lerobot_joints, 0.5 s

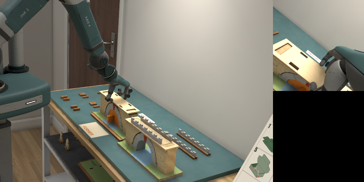R joints -84 38 116 -13 10, 95 547 131, -10 4 -99, 23 97 2, 33, tips 16 14 110, 16 79 111, 6 44 63. Torso joints 731. Base. Camera 1183 -479 732, -65 68 -35, 70 71 7
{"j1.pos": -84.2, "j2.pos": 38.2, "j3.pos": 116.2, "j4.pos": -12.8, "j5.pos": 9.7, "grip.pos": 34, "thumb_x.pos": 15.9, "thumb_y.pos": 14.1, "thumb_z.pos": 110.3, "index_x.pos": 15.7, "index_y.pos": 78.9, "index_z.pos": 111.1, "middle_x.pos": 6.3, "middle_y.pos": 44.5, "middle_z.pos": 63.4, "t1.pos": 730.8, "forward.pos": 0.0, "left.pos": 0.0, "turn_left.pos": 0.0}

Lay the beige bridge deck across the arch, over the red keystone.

{"j1.pos": -84.2, "j2.pos": 38.8, "j3.pos": 116.0, "j4.pos": -13.4, "j5.pos": 9.7, "grip.pos": 19, "thumb_x.pos": 16.3, "thumb_y.pos": 20.6, "thumb_z.pos": 109.4, "index_x.pos": 16.3, "index_y.pos": 73.5, "index_z.pos": 109.8, "middle_x.pos": 6.3, "middle_y.pos": 44.5, "middle_z.pos": 63.3, "t1.pos": 730.8, "forward.pos": 0.0, "left.pos": 0.0, "turn_left.pos": 0.0}
